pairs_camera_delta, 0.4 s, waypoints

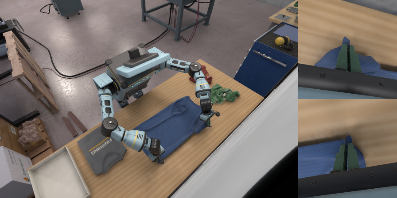R 65 441 1105, 14 70 71, -78 52 -36, 4. L 477 203 1211, 30 80 51, -77 52 -36, 3. Base. Camera 1207, -3 -60 -80

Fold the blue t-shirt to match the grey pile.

R: position x=+8 y=+14 z=+2 rotation rx=+0.9 ry=-0.9 rz=+0.6 grip=-4 | L: position x=+16 y=+31 z=+9 rotation rx=-2.2 ry=+1.6 rz=-1.2 grip=-3
